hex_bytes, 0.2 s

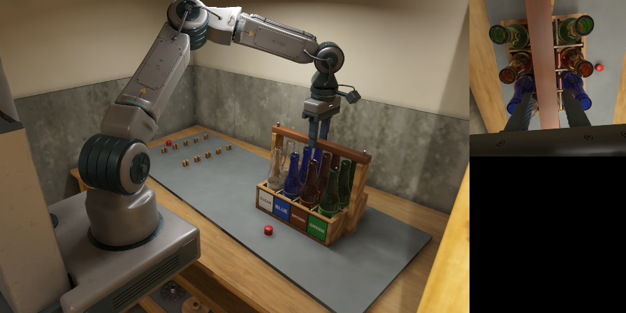R 232 375 860, 0 100 0, -71 0 -70, 42. Base. Camera 1477, 0 44 90, 100 0 0

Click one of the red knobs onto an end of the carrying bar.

7FE8117098008008009E2800800800
